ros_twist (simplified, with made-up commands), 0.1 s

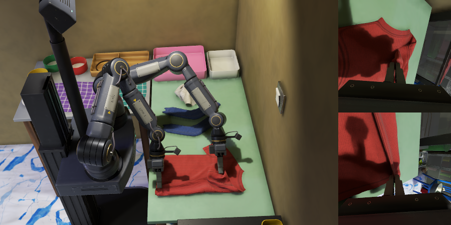R 287 -174 37, 1 -59 -81, 1 -81 59, 3. L 556 -114 39, 1 -65 -76, 0 -76 65, 3. Base. Camera 391 -1149 1368, -3 73 -68, 100 -2 -6

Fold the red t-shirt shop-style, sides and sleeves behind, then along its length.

right_twist: {linear: {x: -0.002, y: -0.002, z: -0.010}, angular: {x: 0.03, y: 0.01, z: 0.00}}
right_gripper: {position: 0.002}
left_twist: {linear: {x: 0.003, y: -0.001, z: -0.009}, angular: {x: -0.05, y: 0.04, z: 0.01}}
left_gripper: {position: 0.004}
cmd_vel: {linear: {x: 0.000, y: 0.000}, angular: {z: 0.00}}
